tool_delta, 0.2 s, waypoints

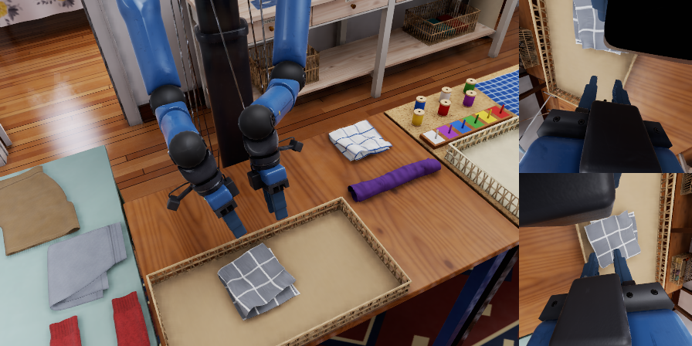R -106 738 583, 35 92 -20, 41 -34 -85, 30. L -10 737 628, 15 94 -30, -41 34 85, 31. Base. Camera 872, -5 70 72, 100 7 0

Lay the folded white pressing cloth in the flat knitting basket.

R504500499500499500500 L496500499500501500500 B484535521
